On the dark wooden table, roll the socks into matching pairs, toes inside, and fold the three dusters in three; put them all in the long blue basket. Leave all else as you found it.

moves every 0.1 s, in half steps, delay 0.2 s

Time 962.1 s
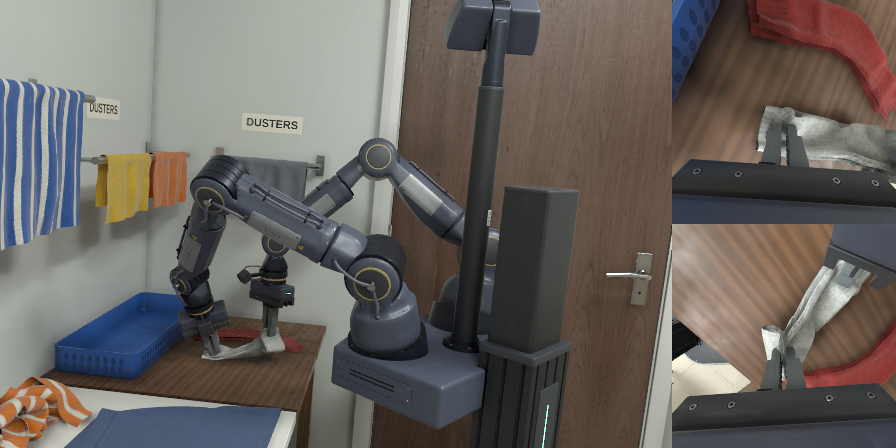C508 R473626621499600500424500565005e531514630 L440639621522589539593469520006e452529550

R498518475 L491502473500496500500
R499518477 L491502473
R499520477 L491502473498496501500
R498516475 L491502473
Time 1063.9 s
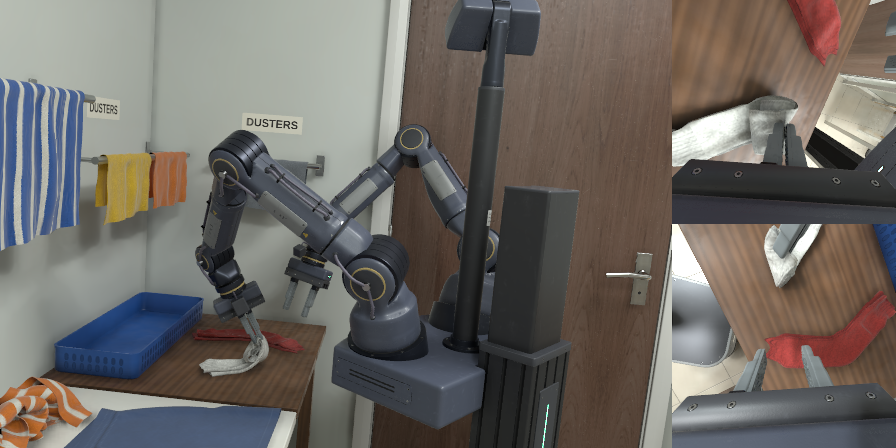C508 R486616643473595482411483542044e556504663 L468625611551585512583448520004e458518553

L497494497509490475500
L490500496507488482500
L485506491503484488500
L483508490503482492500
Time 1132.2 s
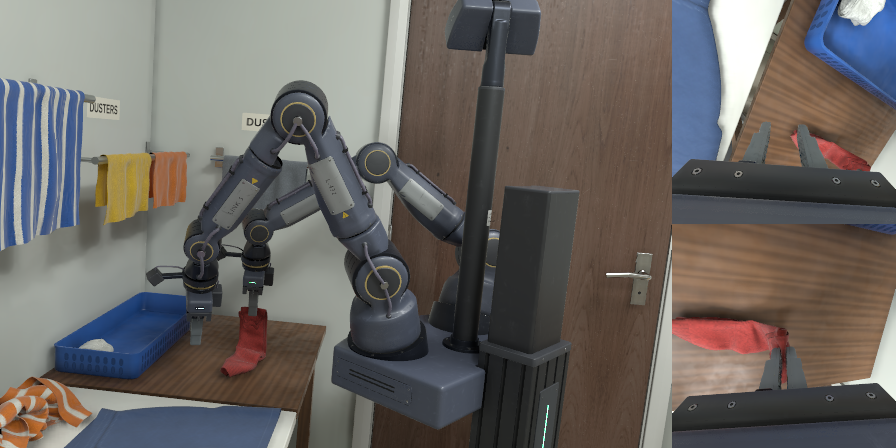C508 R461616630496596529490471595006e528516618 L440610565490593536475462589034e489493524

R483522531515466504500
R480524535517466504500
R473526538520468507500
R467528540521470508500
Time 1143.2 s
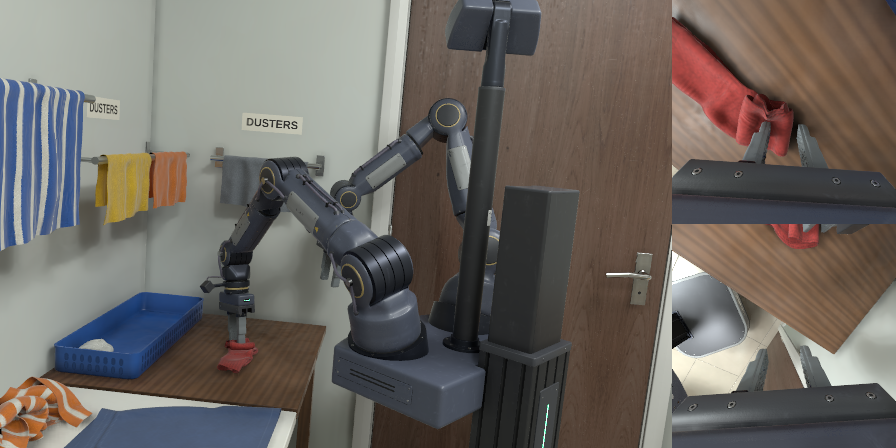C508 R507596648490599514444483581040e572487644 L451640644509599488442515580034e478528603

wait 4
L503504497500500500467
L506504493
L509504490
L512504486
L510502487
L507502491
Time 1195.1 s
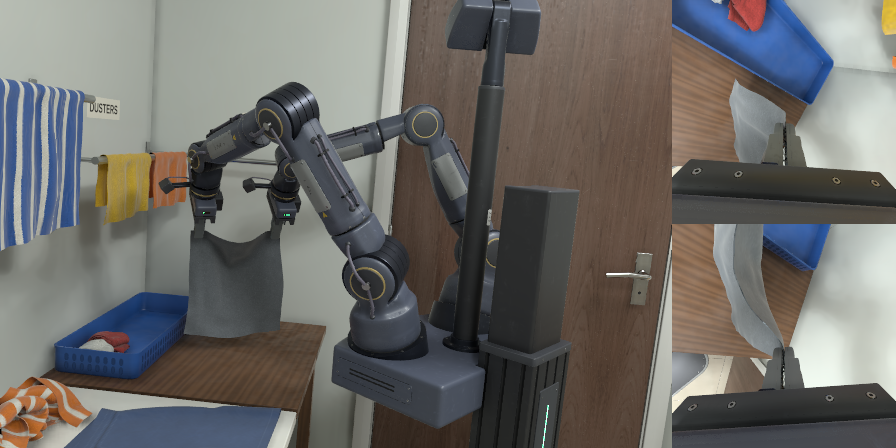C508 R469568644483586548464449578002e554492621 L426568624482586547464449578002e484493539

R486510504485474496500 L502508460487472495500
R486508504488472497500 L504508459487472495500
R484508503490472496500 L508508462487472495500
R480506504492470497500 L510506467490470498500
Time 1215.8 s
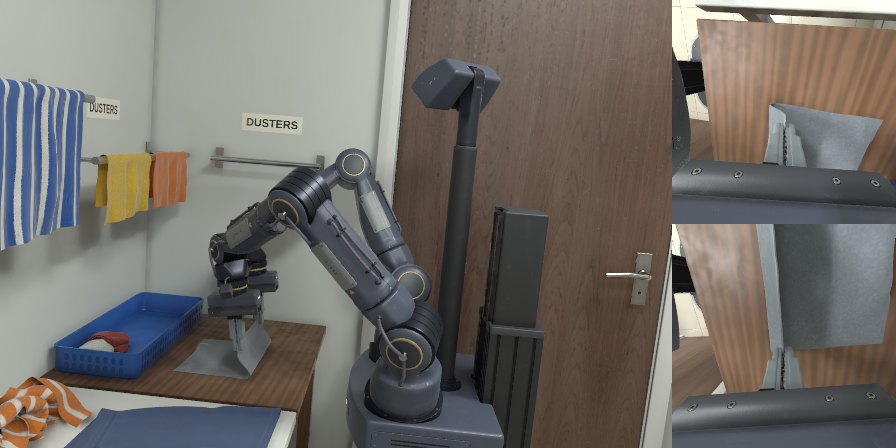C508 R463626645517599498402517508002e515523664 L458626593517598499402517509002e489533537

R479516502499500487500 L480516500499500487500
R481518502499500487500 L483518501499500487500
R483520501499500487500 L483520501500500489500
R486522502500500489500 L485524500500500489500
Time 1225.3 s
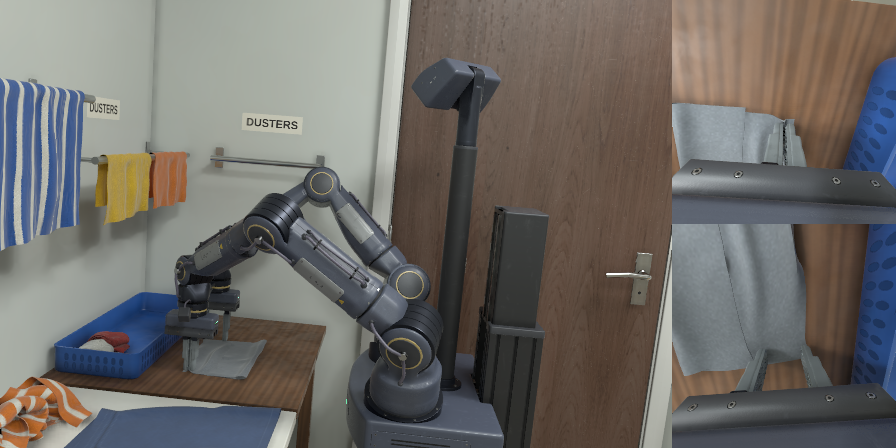C508 R436639648501600500400501508041e498535661 L431641597499600500400499508003e479545546

hold
R501498497500502500500
hold
hold
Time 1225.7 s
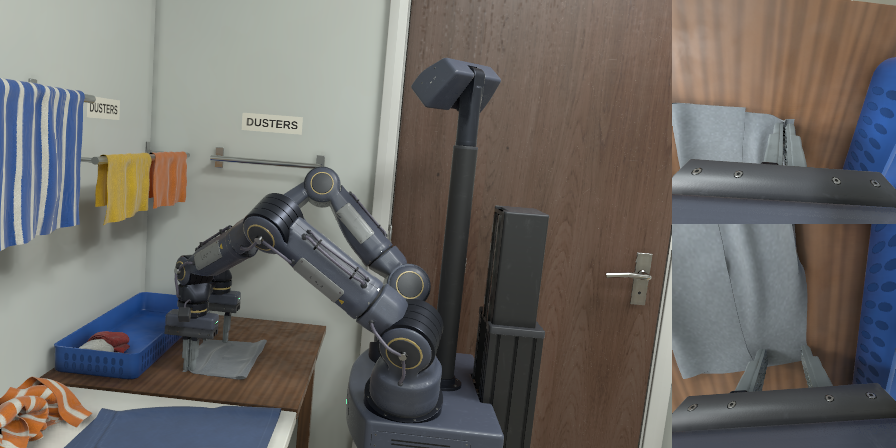C508 R436640647500600500400500509041e499535661 L431641597499600500400499508003e479545546

hold
R500502500
R502504499
R502506499
R502506499
R503506501
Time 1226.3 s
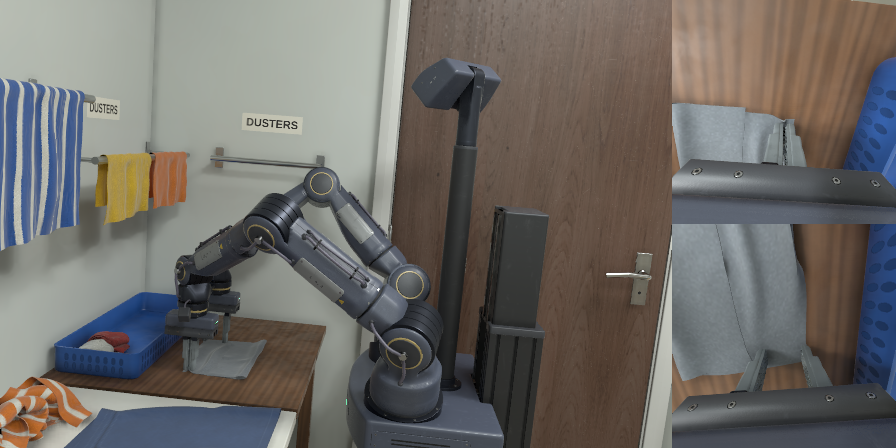C508 R436640647500600500400500509041e498535661 L431641597499600500400499508003e479545546

R503508501
hold
R503506501
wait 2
R503506501500500500497
hold
R504504500
R508504499
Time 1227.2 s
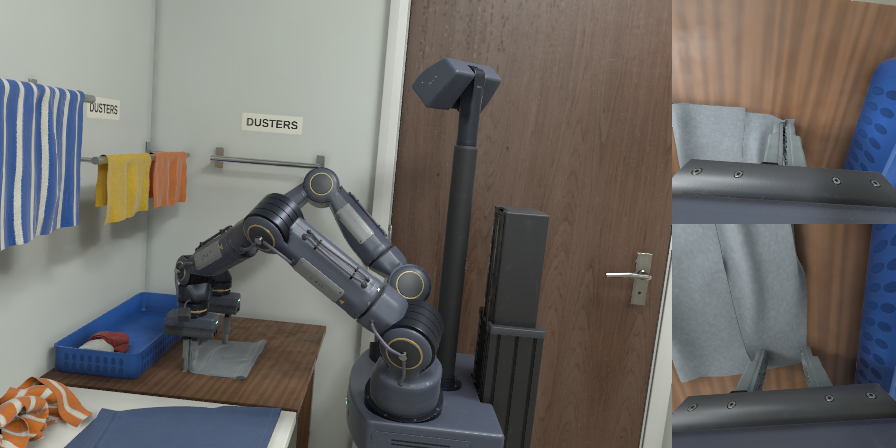C508 R436641647500600500400500509041e498536661 L431641597499600500400499508002e478545546

R511504500
R513506499500500500497
R514506498
R515504500500500500497
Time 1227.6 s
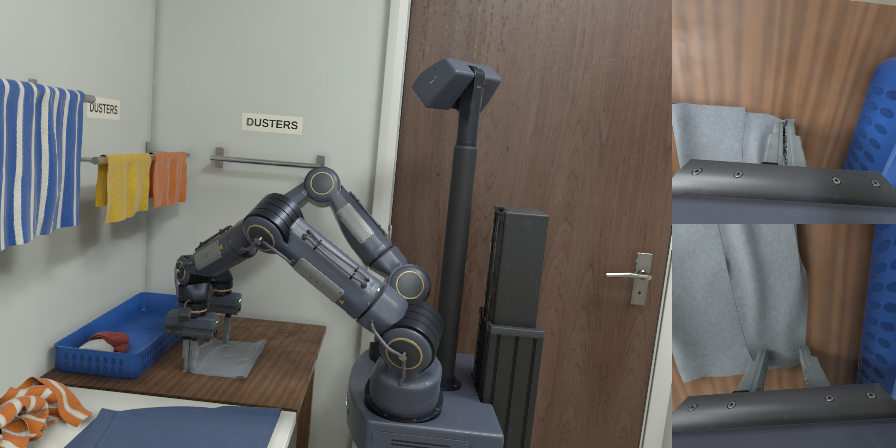C508 R437641647500600500400500509035e498535661 L431641597499600500400499508002e478545546

R515504500
R513506499500500500497
hold
R506504499499500498497
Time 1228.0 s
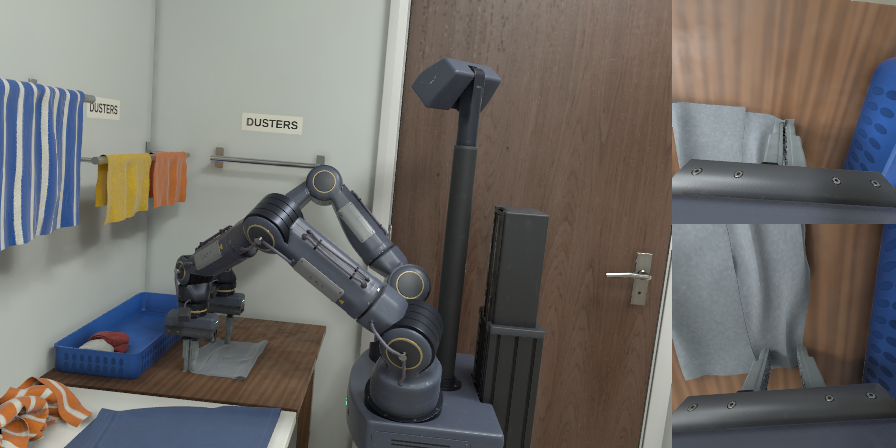C508 R439641647499600500400499509029e500534662 L431641597499600500400499508002e478545546

hold
R504506500500500500497
hold
R504506500502500499497
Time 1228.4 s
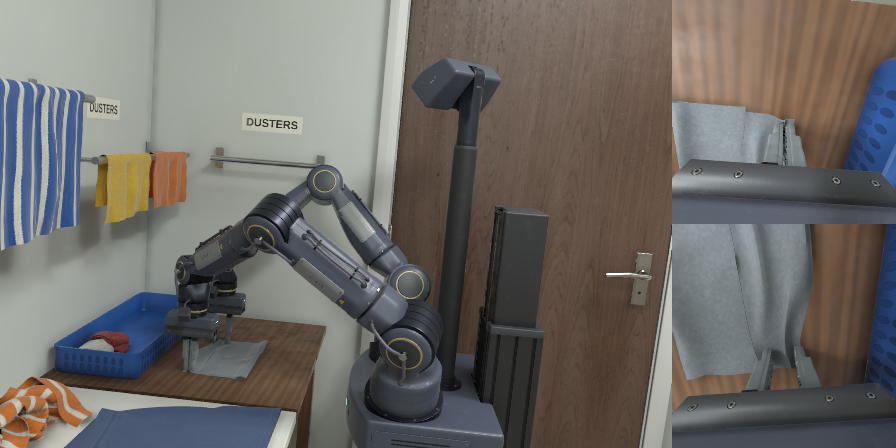C508 R439641647499600499400499509023e500534662 L431641597499600500400499508002e479545546

hold
R502504499500500500497
hold
R502504499500500500497
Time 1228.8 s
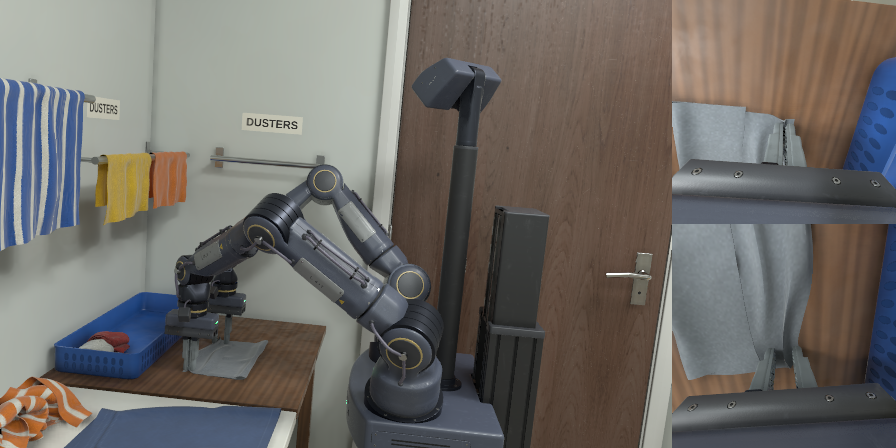C508 R440641647499600500400499509018e500534661 L431641597499600500400499508002e478545546

hold
R504504498500500500497
R504504500500500500492
R504504500499500498494
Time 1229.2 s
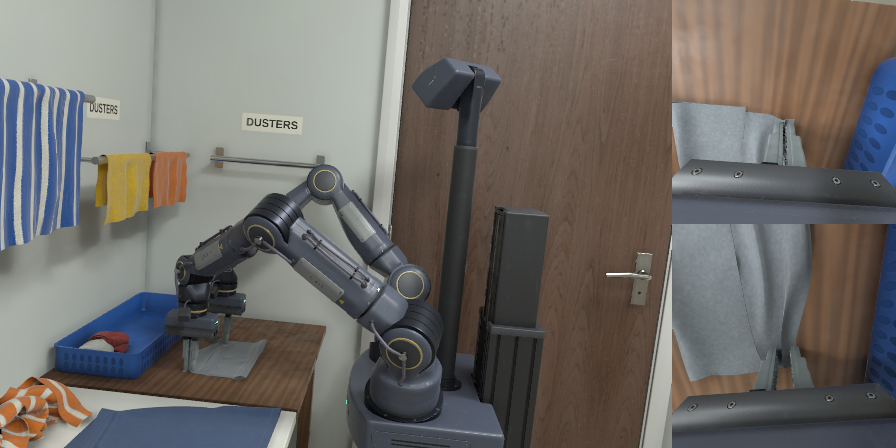C508 R440641647499600500400499509013e500534661 L431641597499600500400499508002e479545546

hold
R502506499500500500495
hold
hold
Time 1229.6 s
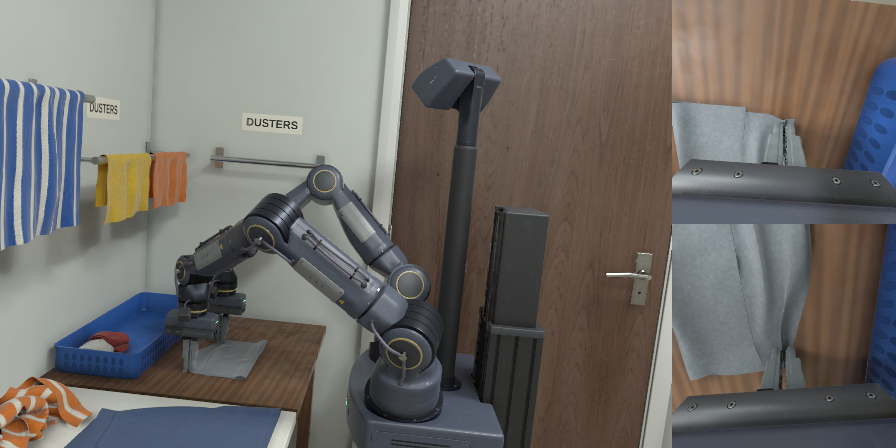C508 R439641647499600500400499509002e500534662 L431641597499600500400499508002e479545546

R504502500 L504502498
R504498500 L506496499
R504494500499500498500 L506490499
R506486499 L508480499499502498500
R506482499 L508476499
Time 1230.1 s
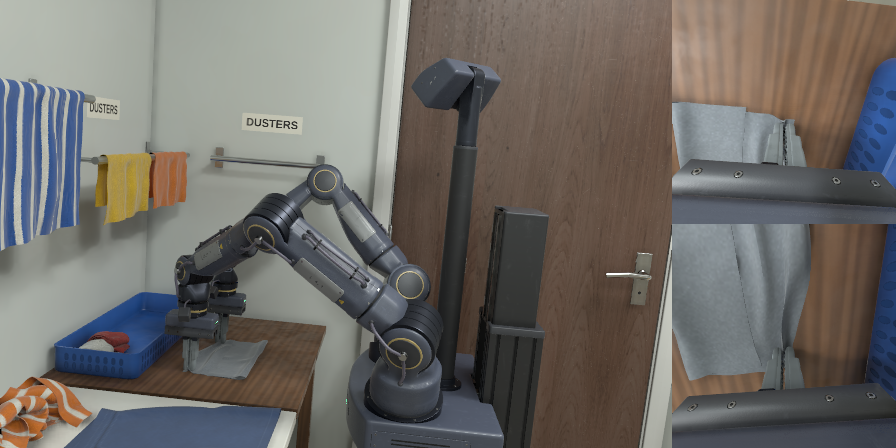C508 R440641647499600500400499509002e500534662 L431640597500600500400500508002e479545546

R506482498 L508476499
R506484498 L510478498
R508484499501498502500 L512478497499500503500
R510486498502498504500 L514480498
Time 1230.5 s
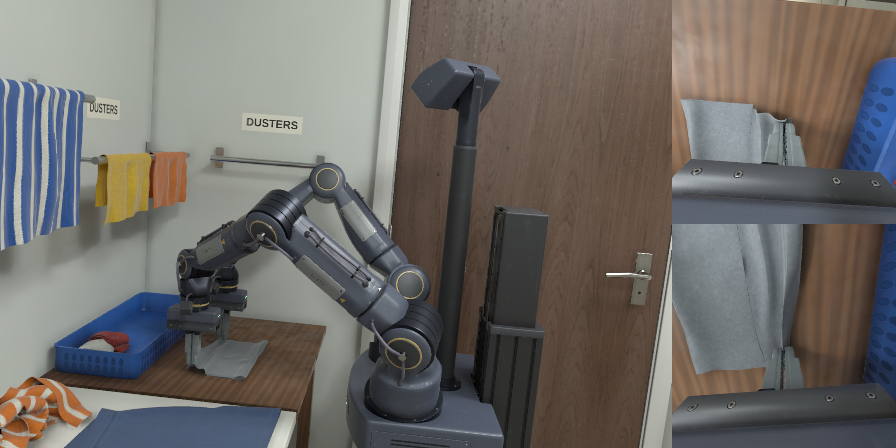C508 R440638647500600500400500509002e502532662 L432637597500600500400500509002e480543546

R512486497502500504500 L514482498500500504500
R513488499502502504500 L517482499502500504500
R513490499500500504500 L519484498502500504500
R513490499500500504500 L521486498500500504500
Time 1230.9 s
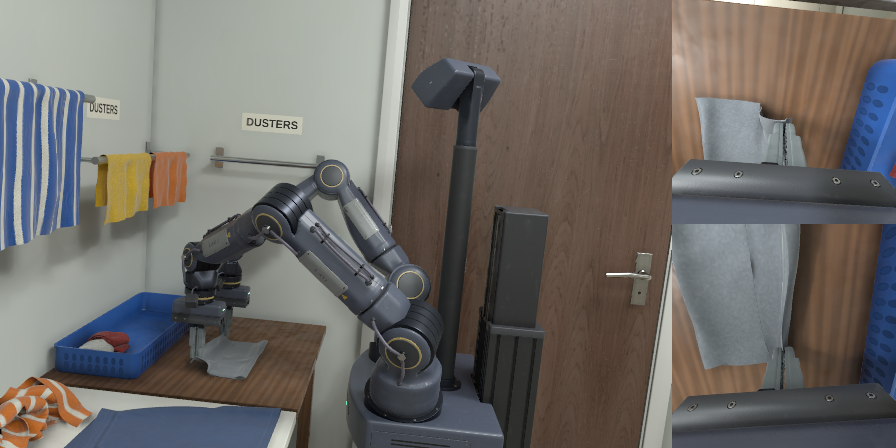C508 R442635647498600500400498508002e505529662 L435632597498600500400498509002e484538544

R514492498500500504500 L521490498501500506500
R514492498501500506500 L521492498501500506500
R514494498501500506500 L521492498501500506500
R514494498501500508500 L523492497501500506500
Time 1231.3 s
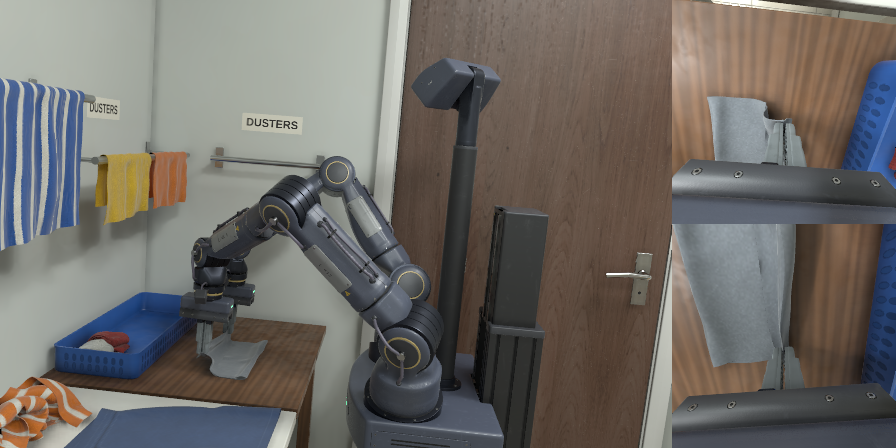C508 R444633647495600500400495509002e508527662 L438630597495600500401495509002e487535543

R514496498501500508500 L523492497501500506500
R516498497501500508500 L523496497501500506500
R514500498501500508500 L521500498501500508500
R514500498499500509500 L523504497501500508500
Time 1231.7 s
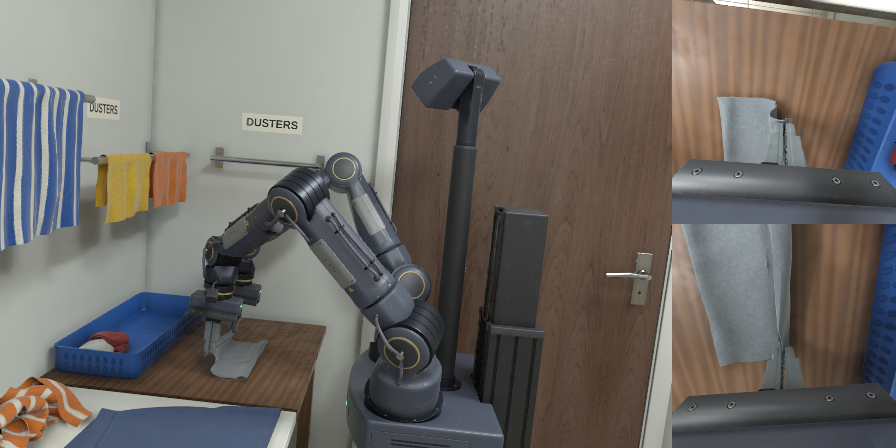C508 R447633646490600501401490508002e512525662 L443629596491600501401491509002e490531542

R516502497499500509500 L523504499502500510500
R517502499499500509500 L523504499500500511500
R514504498502500510500 L523506497500500511500e513490499
R513504499502500510500 L519508498500500511500
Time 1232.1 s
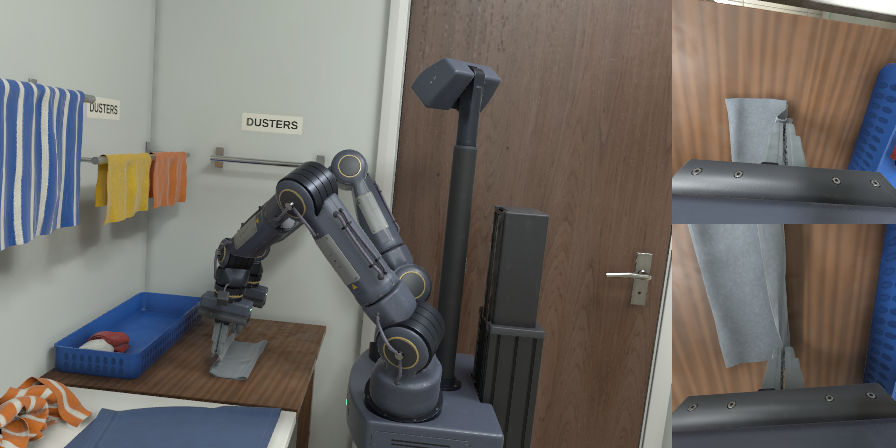C508 R450633646484599501402484508002e516522662 L447629596484599502402484509002e495527542

R512506497503500512500 L516510497500500511500
R511508500501500513500 L516512497500500511500
R511508500501500513500 L516514497501500513500
R511508500501500513500 L514514498501500513500
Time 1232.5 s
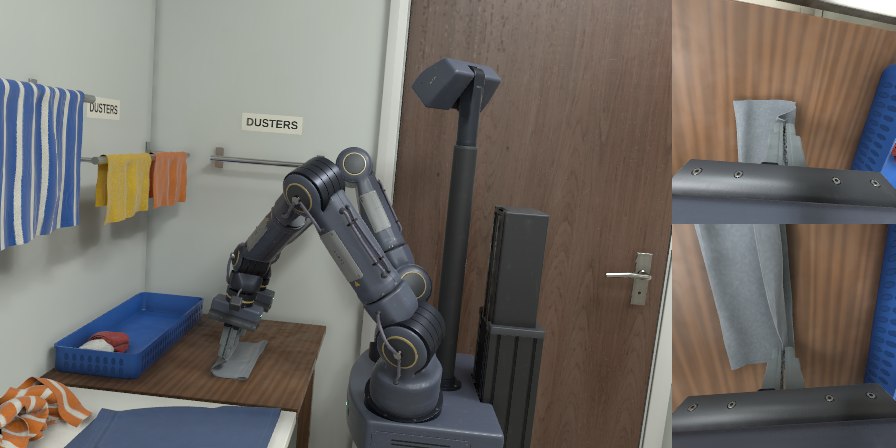C508 R453634646476597503403476508002e518520661 L451631595477597502403476509002e498525543

R510508498501500513500 L513516499501500513500
R508510499500500511500 L511516500501500513500
R506510499500500511500 L511518500500500511500e513492531
R506508498501500508500 L508512499501500508500e515492530
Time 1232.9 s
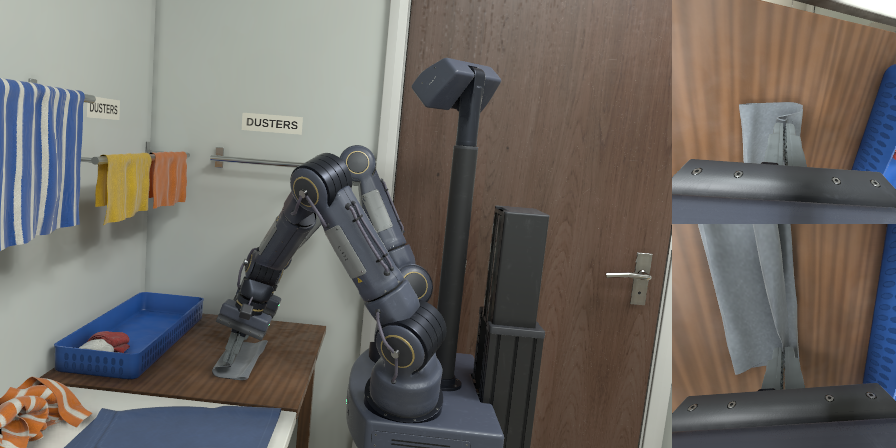C508 R454636646468595503406468508002e520519658 L453635595468595502406468508002e500524547

R506504498501500506500 L506510499e513494525
hold
L502500499501500502500
R502500499
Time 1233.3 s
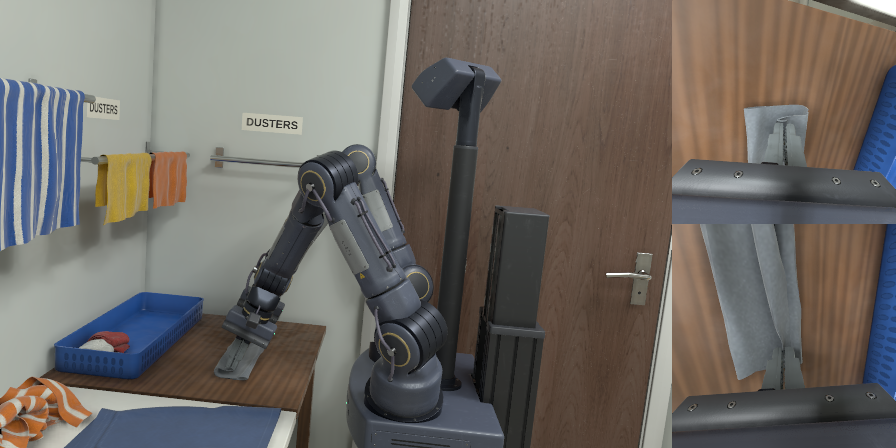C508 R455638645463593503407463508002e520519655 L455638595464593503407464508002e503522551

hold
hold
hold
R500496500501500497500 L498498501498500496500
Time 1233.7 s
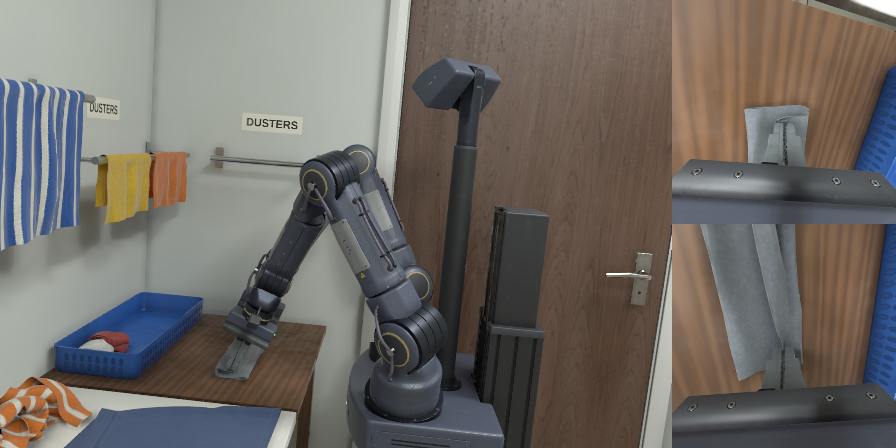C508 R455638645463593503407463508002e519519654 L455637595463593503407463508002e503522552

R500492500499500494500 L494496501499500494500
R500490500499500492500 L491494499499500492500
R500490500499500492500 L494492501499500492500
L497496499499500494500
hold
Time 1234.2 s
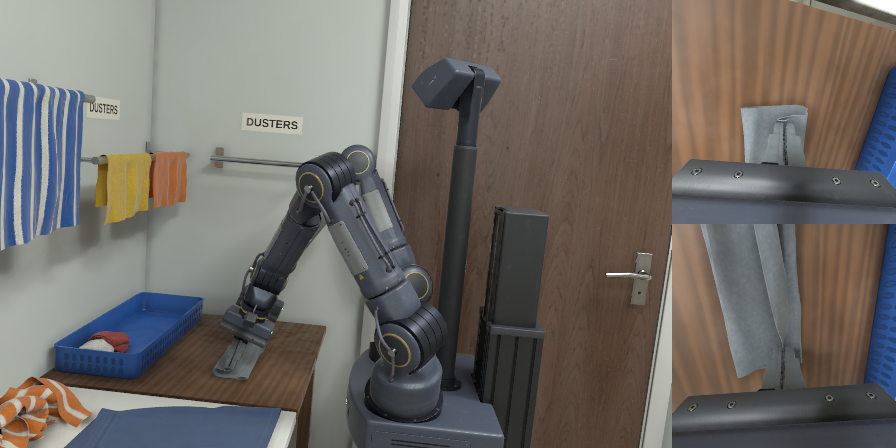C508 R455637646467594503406467508002e520519657 L453637595467594503406467508002e501523550

hold
hold
R502498499500500500522 L502498499500500500522
hold
hold
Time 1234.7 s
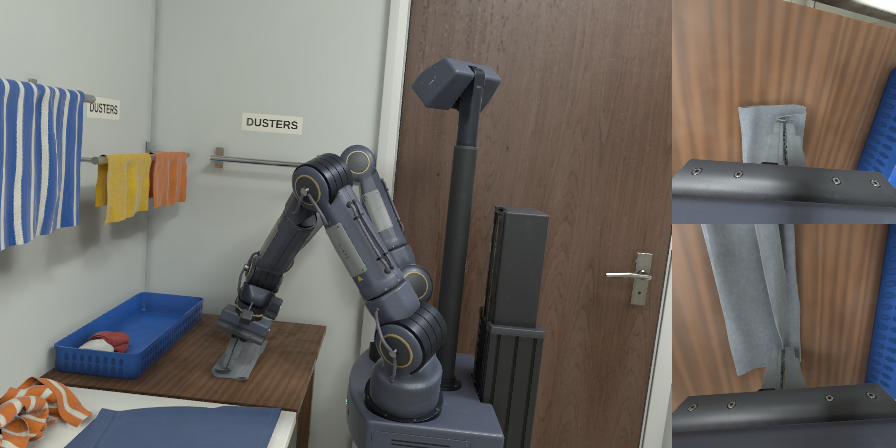C508 R455637646469595503405469508002e520519659 L453637595470595502405470509002e500524548

hold
hold
hold
hold
hold
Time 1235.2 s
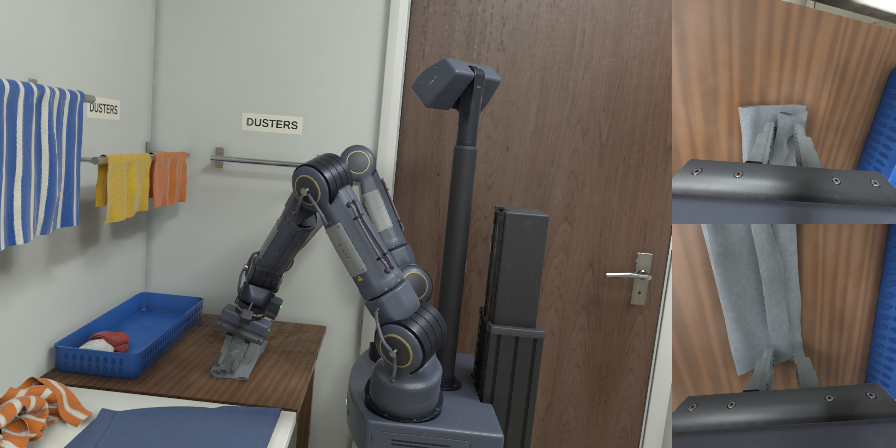C508 R455637646469595503405469508024e520519659 L453636595470595502405470509024e500524548

hold
R506496499501500497500 L504496500499500498500
R512492497499500494500 L508492499500500496500
R519486498500500489500 L514486498501500491500
R523484499499500487500 L518484497500500489500
R526484500500500485500 L522484495498500486500
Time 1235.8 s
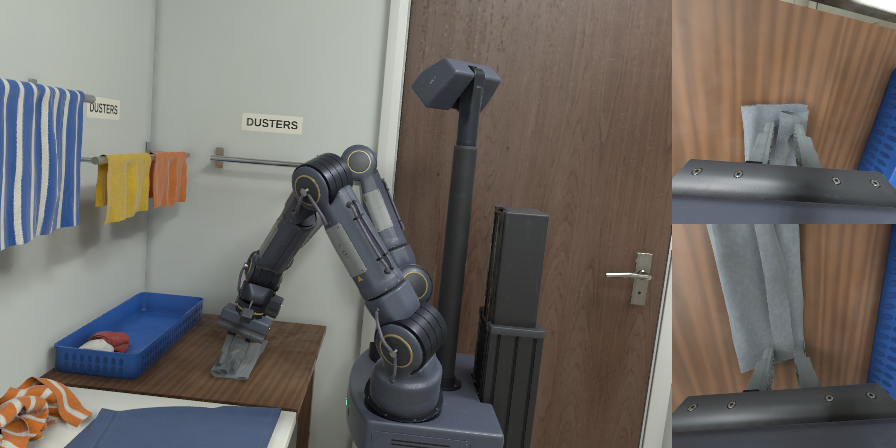C508 R457635645473596503404473508024e521519660 L454635595473596502404473509024e500524546

R529486501499500483500 L526484495497500484500
R530486500499500483500 L527486493499500483500
R530486500497500484500 L527486493499500483500
R523488499498500486500 L522488495499500487500
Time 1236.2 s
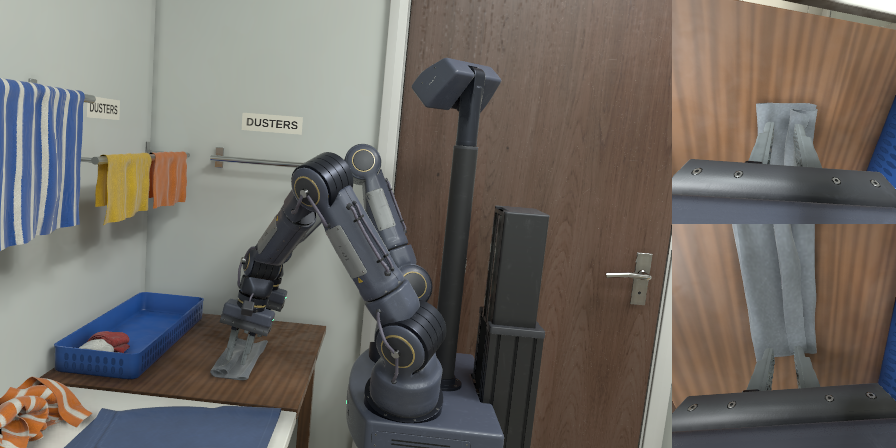C508 R461633646482598502402482508024e523519662 L458632594482598501402482509024e500524544

R517492499500500489500 L516492497500500489500
R511494500 L510496498
hold
hold
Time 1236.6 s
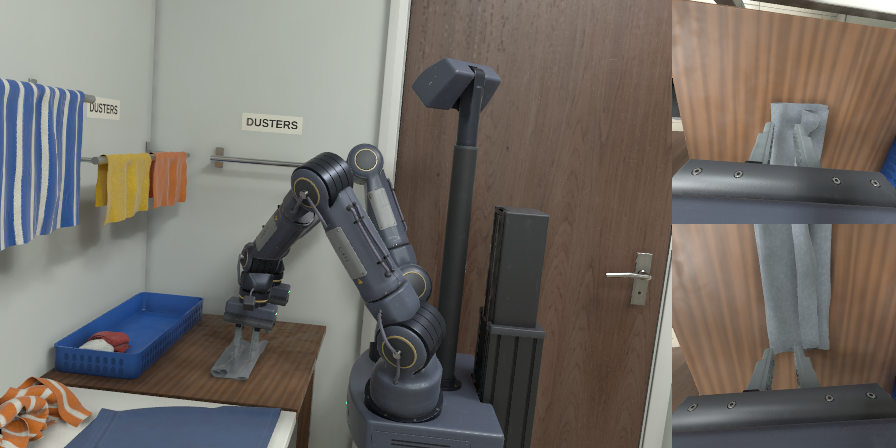C508 R466631646491600501401491509024e525518664 L462631593491600501401491509024e500524540

hold
R495502498499500498476 L496500502500500500476
R488502497 L490502502499500498500
R477504492500500496500 L479504507500500496500
R472506490499502494500 L474506511499500494500
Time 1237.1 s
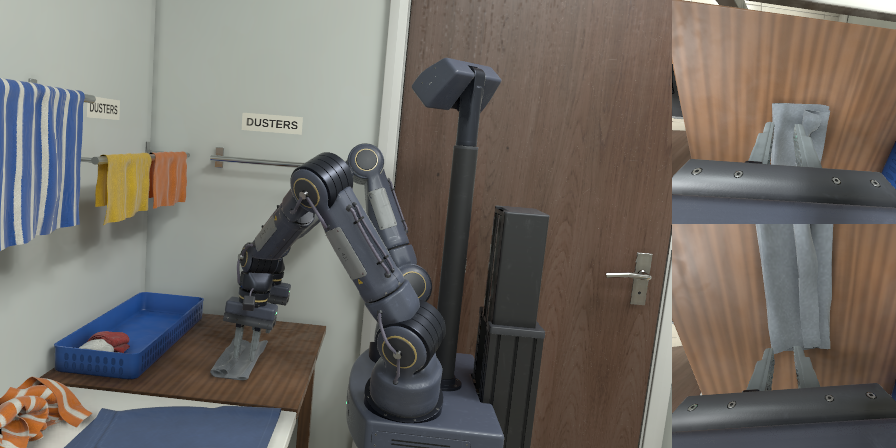C508 R465631646492600501401492508024e524519664 L462631594491600501401491509024e500524541

R467508488499502492500 L471506513499500492500
R467506490499500492500 L471506513499500492500
R467506490499500494500 L471506513499500494500
R468508492499500494500 L472508512499500494500
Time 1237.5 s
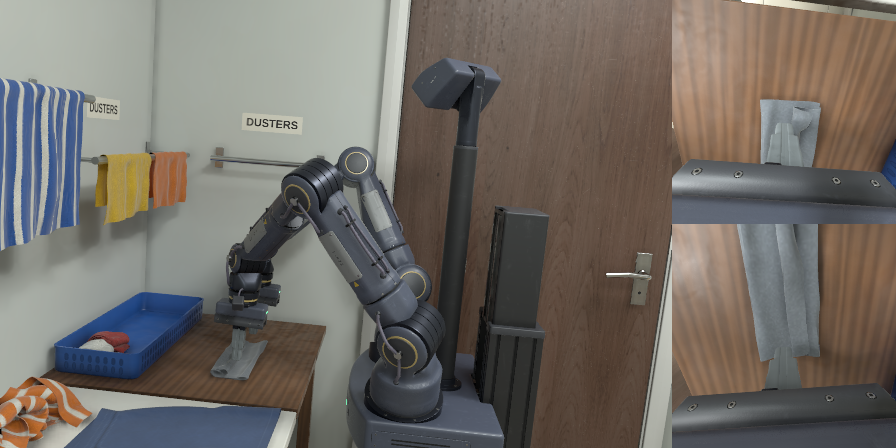C508 R460632644496600501401496509000e518521663 L457632596496600500400496509000e495527543

R473510492499500494500 L476510510499500494500
R477512492499500494500 L480514509501500493500
R481514491499500494500 L483516507501500493500
R486514493499500494500 L485516506499500494500
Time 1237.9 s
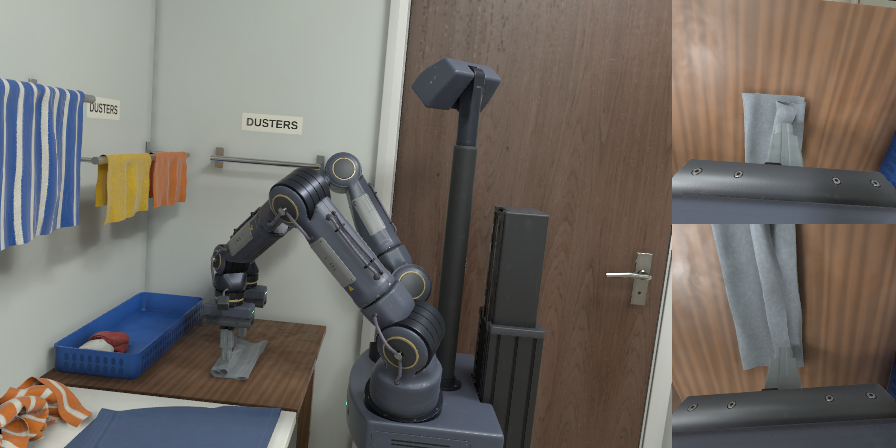C508 R453634642501600500400501509000e510526661 L451634598501600499400501509000e490532546

R491514495 L491514504
R497514499 L498514501e487514501
R502512499 L502510499
R502508499 L502508499
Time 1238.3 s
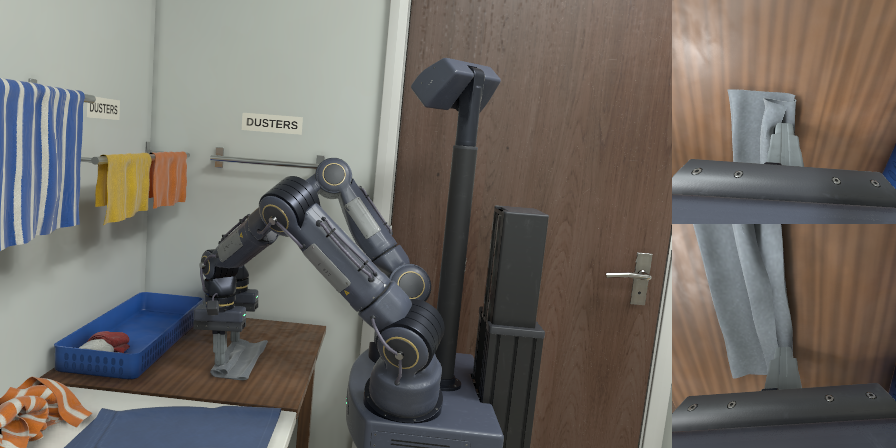C508 R450637641506600500401506509000e505529660 L448637600505600499401505509000e485537548

R502504499 L502504499
hold
hold
hold
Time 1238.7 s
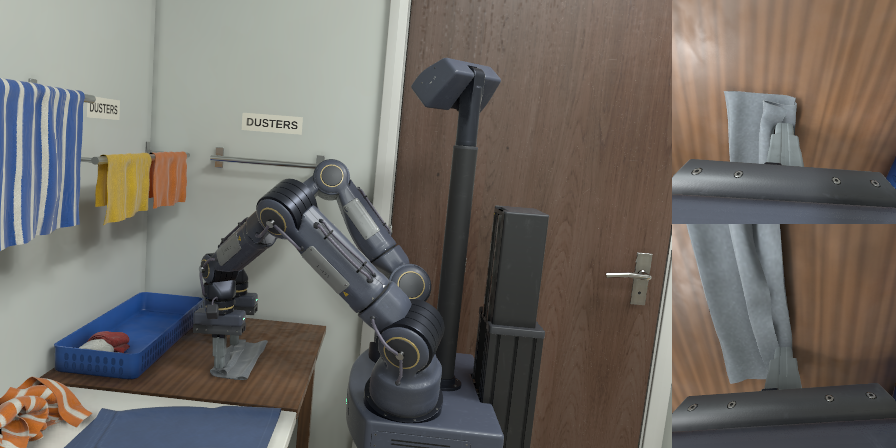C508 R449639641505600500401505509000e504530660 L447639600505600499401505509000e484538547

R502500499
R502502499 L502500499
L502502499
R503502501 L502504499
R503502501
R502504499 L502502499
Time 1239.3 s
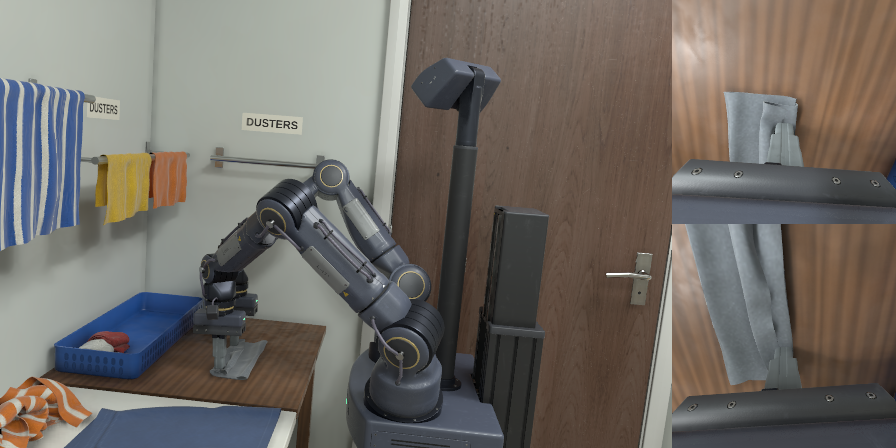C508 R450640641505600500401505509000e504530660 L447640600505600499401505509000e484538548

L502504499
R502502499
hold
hold
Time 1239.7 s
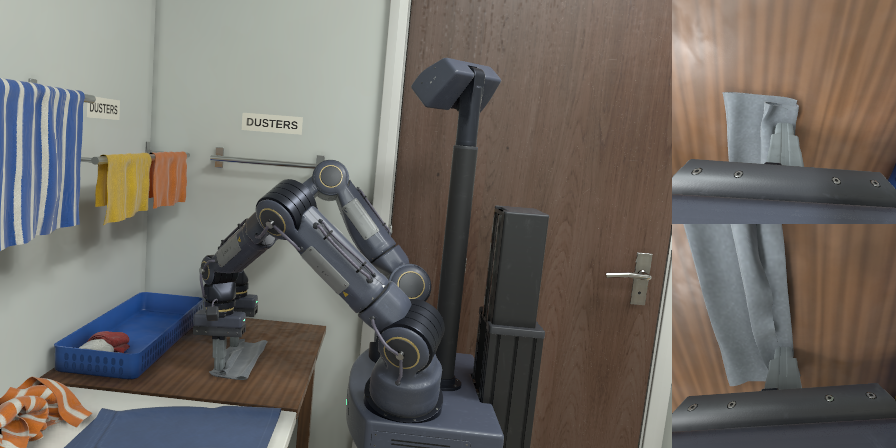C508 R450640641505600500401505509000e503530660 L447640600505600499401505509000e484538548

R508502499500500500526 L508502499500500500526
R514502498 L514502498
R519502498 L519502498
R519502498 L519502498
R511502500 L512502497
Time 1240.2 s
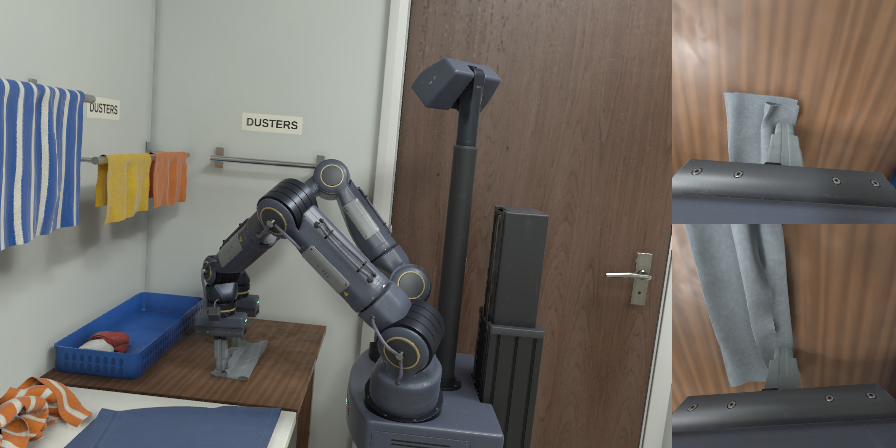C508 R451640641505600500401505509001e504530660 L449640600505600499401505509004e484538548

L506502498
hold
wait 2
L510502498500500500540
L518502497
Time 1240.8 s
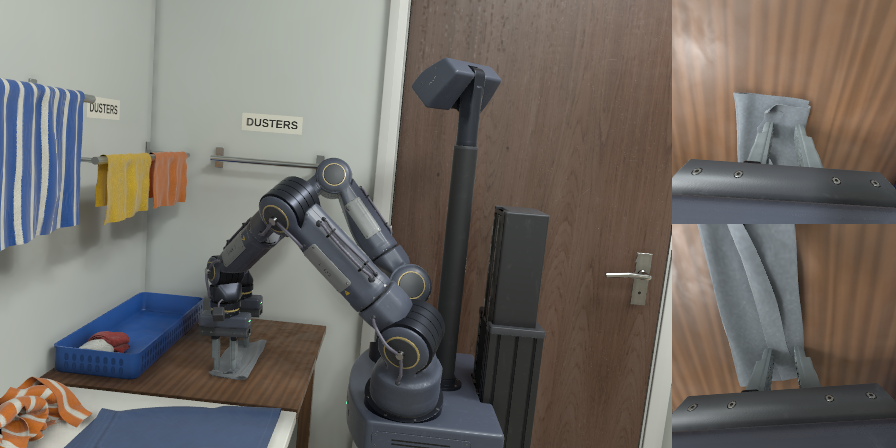C508 R453640641505600500401505509026e505529660 L451640599504600499400505509026e485537547

L523502497
L523502497500500500500
L519502498501500502500
L513502499
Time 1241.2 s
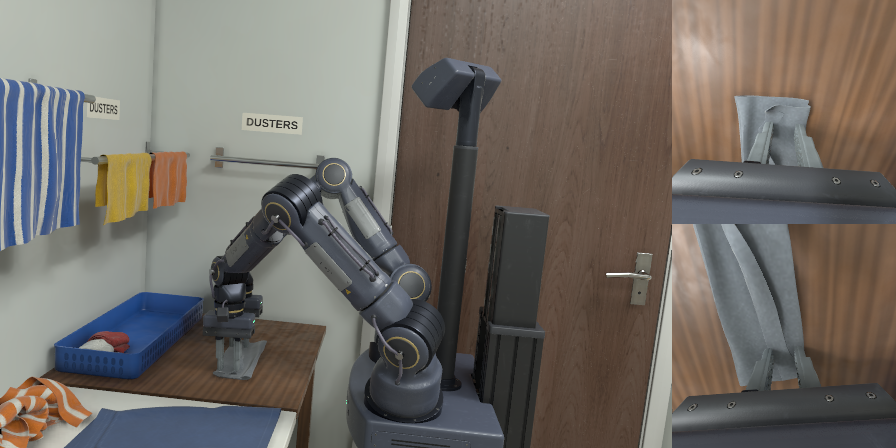C508 R453640641505600500401505509026e505529660 L454640599504600500400504509040e487535547

L508502499
L504500498498500501500
hold
L502500499
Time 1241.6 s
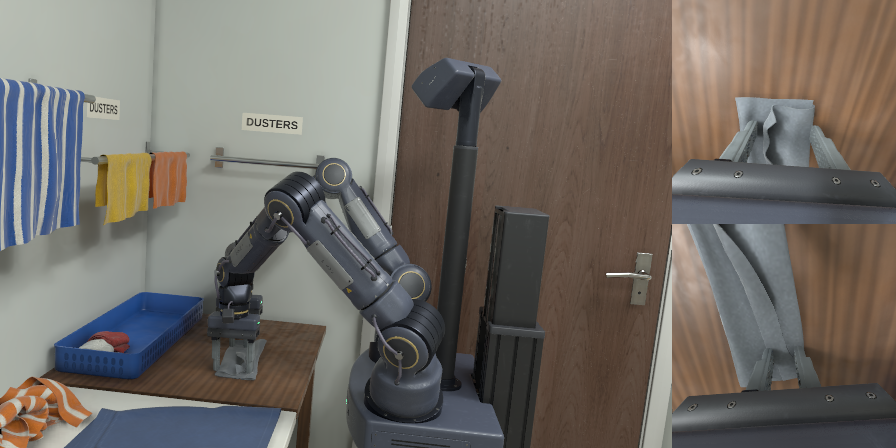C508 R453640641505600500401505509025e505529660 L455640599503600500400503509066e488534547

hold
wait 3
L502496499
L501490497
L501486497502500499500
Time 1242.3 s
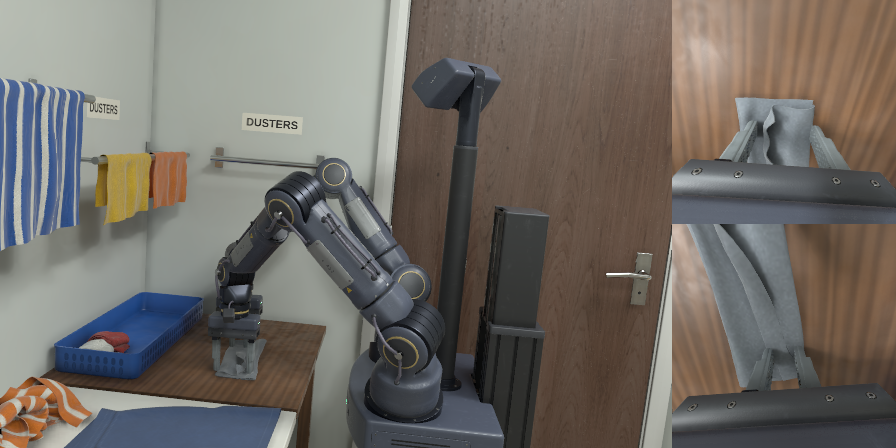C508 R453640641505600500401505509026e505529660 L456640599503600499400503509066e488534547

L502484495
L508488492
L513490490
L519496488
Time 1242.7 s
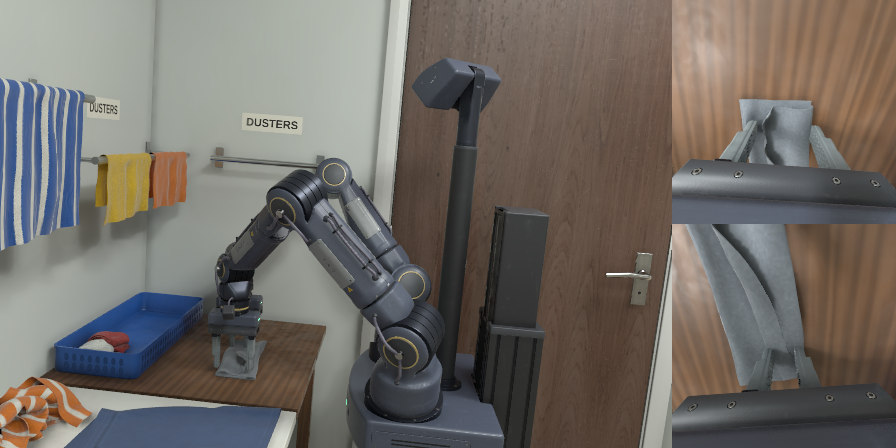C508 R453640641505600500401505509025e505529660 L456638598503600500400503509066e489533546

L524500485
L528502484
L529500487
L529502492
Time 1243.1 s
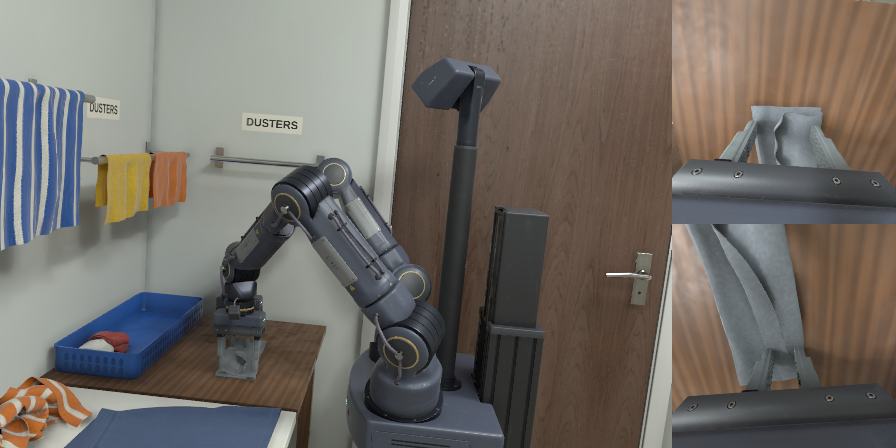C508 R453640641505600500401505509026e505529660 L460637595503600500400503509066e492530543

L527502493
L527502493
L528502495e505496491
L528504495
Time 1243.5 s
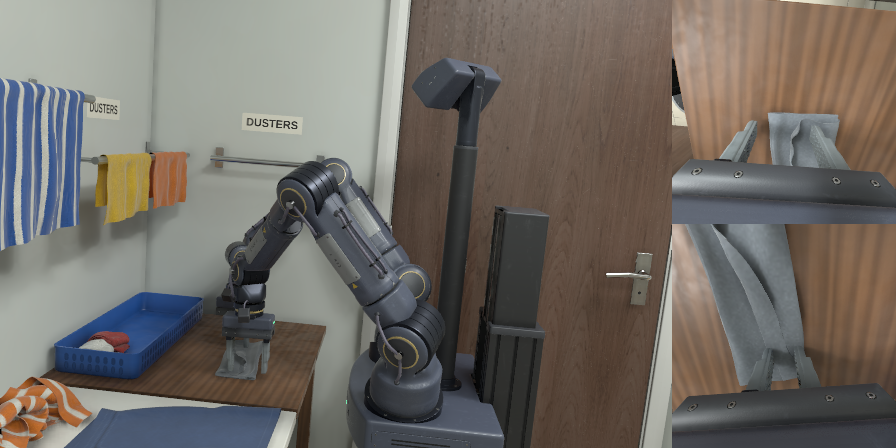C508 R453640641505600500401505509026e505529660 L465638594503600500400503509066e494528543

L524504496
L518504497
L510504498
hold
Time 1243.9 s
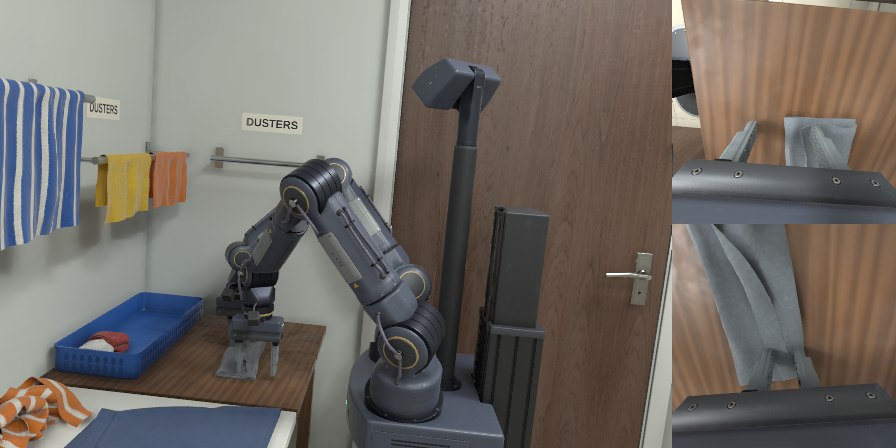C508 R453640641505600500401505509026e505529660 L470639593503600500400503509066e495527542

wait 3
L500500500
L500502500
L502504499
L502504499
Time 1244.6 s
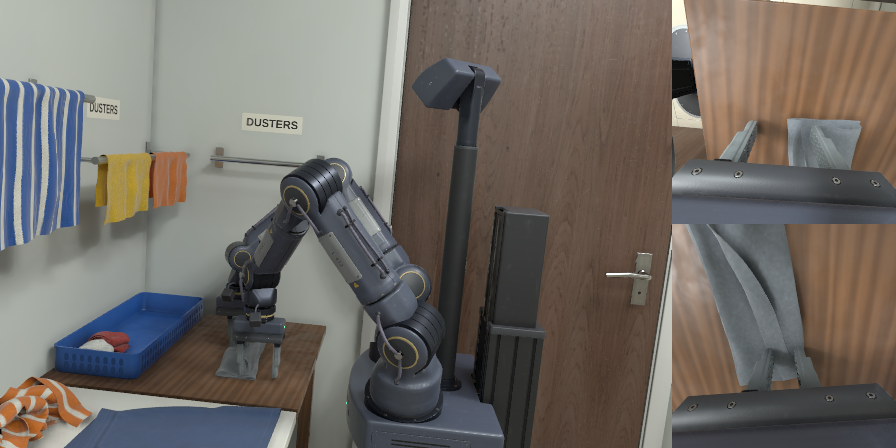C508 R453640641505600500401505509026e505529660 L471640593503600500400503509066e495527542

L502504499
L502504499
hold
hold
